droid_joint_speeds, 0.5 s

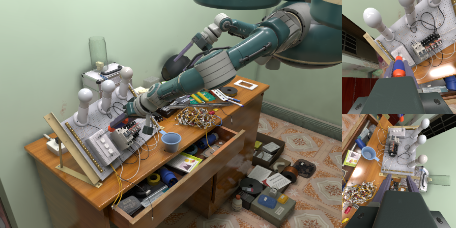R joints 53 8 -57 88 -137 64 128, 439 96 431, 43 57 -69, 75 19 63, 42. L joints 32 81 -67 87 -154 16 -143, 408 467 334, 72 14 -67, -17 -91 -37, 25. Torso joints 684. Camera -317 1025 909, 56 -65 -51, -75 -66 0

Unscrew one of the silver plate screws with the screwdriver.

[0.00, 0.00, 0.00, 0.00, 0.00, 0.00, 0.00, 0.47, -0.22, -0.01, 0.24, -0.02, 0.06, -0.03, 0.74, 1.00, 0.000]
